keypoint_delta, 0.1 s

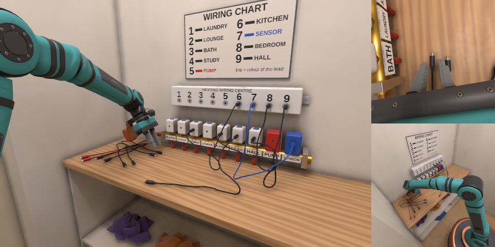R -144 317 874, 45 88 -16, -46 7 -89, 22. Camera 366, -1 25 97, 100 2 0

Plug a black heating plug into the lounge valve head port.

R509525503499499500499499500
